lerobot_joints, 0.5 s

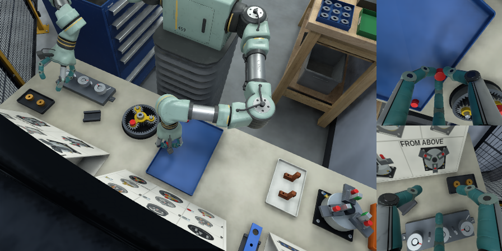R joints 85 68 -82 124 -156 101 -27, 522 -374 160, 56 -18 -81, -55 -81 -20, 77, tips 0 -47 147, 41 23 146, -40 23 147. L joints 79 29 -87 99 -134 108 6, 496 111 39, 1 0 -100, 87 -50 0, 17, tips 0 17 146, 13 -8 146, -14 -10 146. Torso joints 382. Base. Camera 886 322 896, -50 -18 -85, -44 89 7
{"right_j1.pos": 84.7, "right_j2.pos": 67.7, "right_j3.pos": -82.0, "right_j4.pos": 123.9, "right_j5.pos": -155.7, "right_j6.pos": 100.6, "right_j7.pos": -26.6, "right_grip.pos": 54, "right_thumb_x.pos": 0.0, "right_thumb_y.pos": -46.9, "right_thumb_z.pos": 146.6, "right_index_x.pos": 40.5, "right_index_y.pos": 23.3, "right_index_z.pos": 146.3, "right_middle_x.pos": -40.2, "right_middle_y.pos": 23.1, "right_middle_z.pos": 146.6, "left_j1.pos": 79.5, "left_j2.pos": 28.5, "left_j3.pos": -87.4, "left_j4.pos": 99.3, "left_j5.pos": -134.5, "left_j6.pos": 107.9, "left_j7.pos": 6.4, "left_grip.pos": 12, "left_thumb_x.pos": 0.0, "left_thumb_y.pos": 17.4, "left_thumb_z.pos": 146.0, "left_index_x.pos": 12.6, "left_index_y.pos": -7.8, "left_index_z.pos": 145.6, "left_middle_x.pos": -14.2, "left_middle_y.pos": -9.5, "left_middle_z.pos": 146.0, "t1.pos": 382.5, "forward.pos": 0.0, "left.pos": 0.0, "turn_left.pos": 0.0}

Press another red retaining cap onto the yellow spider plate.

{"right_j1.pos": 84.7, "right_j2.pos": 67.7, "right_j3.pos": -82.0, "right_j4.pos": 123.8, "right_j5.pos": -155.6, "right_j6.pos": 100.6, "right_j7.pos": -26.6, "right_grip.pos": 55, "right_thumb_x.pos": 0.0, "right_thumb_y.pos": -46.9, "right_thumb_z.pos": 146.6, "right_index_x.pos": 40.4, "right_index_y.pos": 23.3, "right_index_z.pos": 146.4, "right_middle_x.pos": -40.4, "right_middle_y.pos": 23.1, "right_middle_z.pos": 146.2, "left_j1.pos": 84.0, "left_j2.pos": 21.1, "left_j3.pos": -85.9, "left_j4.pos": 103.3, "left_j5.pos": -133.0, "left_j6.pos": 113.9, "left_j7.pos": 14.5, "left_grip.pos": 1, "left_thumb_x.pos": 0.0, "left_thumb_y.pos": -2.7, "left_thumb_z.pos": 134.9, "left_index_x.pos": -10.4, "left_index_y.pos": 6.1, "left_index_z.pos": 129.6, "left_middle_x.pos": 8.8, "left_middle_y.pos": 7.4, "left_middle_z.pos": 129.0, "t1.pos": 382.5, "forward.pos": 0.0, "left.pos": 0.0, "turn_left.pos": 0.0}
